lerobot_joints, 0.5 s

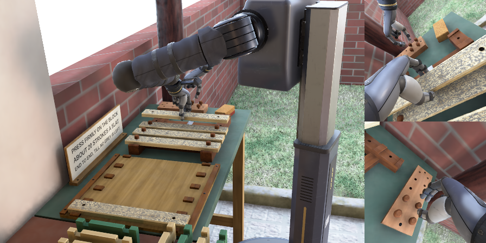R joints 52 60 -78 102 43 -42 41, 538 -268 66, 0 0 -100, 96 28 0, 23, tips 15 28 124, 24 66 125, 7 66 125, -10 40 66, -21 39 60. L joints 70 27 -101 103 60 -40 12, 431 -41 75, -1 1 -100, -28 96 1, 44, tips 15 -17 124, 24 -76 126, 7 -76 125, -10 -42 56, -22 -42 51. Torso joints 774. Base. Camera -424 1211 691, 52 -76 -39, -83 -55 -5
{"right_j1.pos": 51.9, "right_j2.pos": 60.2, "right_j3.pos": -77.8, "right_j4.pos": 102.5, "right_j5.pos": 42.7, "right_j6.pos": -42.3, "right_j7.pos": 40.7, "right_grip.pos": 24, "right_thumb_x.pos": 15.1, "right_thumb_y.pos": 27.5, "right_thumb_z.pos": 124.2, "right_index_x.pos": 23.7, "right_index_y.pos": 65.9, "right_index_z.pos": 124.9, "right_middle_x.pos": 6.7, "right_middle_y.pos": 65.5, "right_middle_z.pos": 125.1, "right_ring_x.pos": -9.6, "right_ring_y.pos": 40.1, "right_ring_z.pos": 65.5, "right_little_x.pos": -21.4, "right_little_y.pos": 39.1, "right_little_z.pos": 59.6, "left_j1.pos": 69.8, "left_j2.pos": 26.6, "left_j3.pos": -100.8, "left_j4.pos": 103.4, "left_j5.pos": 59.9, "left_j6.pos": -39.6, "left_j7.pos": 11.9, "left_grip.pos": 46, "left_thumb_x.pos": 14.7, "left_thumb_y.pos": -16.8, "left_thumb_z.pos": 124.5, "left_index_x.pos": 24.0, "left_index_y.pos": -76.1, "left_index_z.pos": 125.7, "left_middle_x.pos": 6.7, "left_middle_y.pos": -76.4, "left_middle_z.pos": 125.2, "left_ring_x.pos": -9.9, "left_ring_y.pos": -41.9, "left_ring_z.pos": 56.0, "left_little_x.pos": -22.1, "left_little_y.pos": -41.6, "left_little_z.pos": 50.7, "t1.pos": 773.9, "forward.pos": 0.0, "left.pos": 0.0, "turn_left.pos": 0.0}

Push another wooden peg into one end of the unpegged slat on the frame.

{"right_j1.pos": 52.0, "right_j2.pos": 60.3, "right_j3.pos": -77.8, "right_j4.pos": 102.5, "right_j5.pos": 42.8, "right_j6.pos": -42.3, "right_j7.pos": 40.6, "right_grip.pos": 25, "right_thumb_x.pos": 15.3, "right_thumb_y.pos": 27.5, "right_thumb_z.pos": 124.0, "right_index_x.pos": 23.7, "right_index_y.pos": 65.5, "right_index_z.pos": 124.9, "right_middle_x.pos": 6.7, "right_middle_y.pos": 65.5, "right_middle_z.pos": 125.2, "right_ring_x.pos": -9.6, "right_ring_y.pos": 40.2, "right_ring_z.pos": 65.3, "right_little_x.pos": -21.0, "right_little_y.pos": 39.2, "right_little_z.pos": 59.0, "left_j1.pos": 67.5, "left_j2.pos": 20.8, "left_j3.pos": -101.5, "left_j4.pos": 96.2, "left_j5.pos": 58.7, "left_j6.pos": -37.7, "left_j7.pos": 11.9, "left_grip.pos": 31, "left_thumb_x.pos": 16.9, "left_thumb_y.pos": -39.3, "left_thumb_z.pos": 120.0, "left_index_x.pos": 22.7, "left_index_y.pos": -64.0, "left_index_z.pos": 123.6, "left_middle_x.pos": 6.2, "left_middle_y.pos": -64.5, "left_middle_z.pos": 122.0, "left_ring_x.pos": -10.0, "left_ring_y.pos": -41.8, "left_ring_z.pos": 56.5, "left_little_x.pos": -21.7, "left_little_y.pos": -41.6, "left_little_z.pos": 50.6, "t1.pos": 773.4, "forward.pos": 0.0, "left.pos": 0.0, "turn_left.pos": 0.0}
